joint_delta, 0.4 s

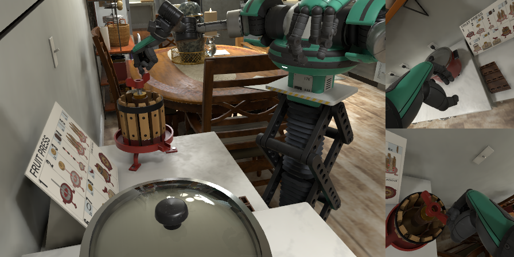R joints 79 55 -63 105 47 -115 94, 505 -316 296, 0 0 -100, 49 -87 0, 0, tips 21 44 80, 17 49 125, 6 44 75, -10 40 66, -22 38 59. L joints 77 44 -24 86 62 -106 6, 536 312 456, -1 -1 -100, -96 27 1, 33, tips 15 -22 124, 23 -71 126, 6 -71 125, -10 -40 66, -22 -39 59. Torso joints 345. Base. Camera 1092 633 591, -58 -70 -42, -76 65 -3

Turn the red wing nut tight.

R603421373431550522561500t500500500i500499500m500500500r500500500l500500500 L501499499499500500500501t500500500r500500500l500500500 B500500500
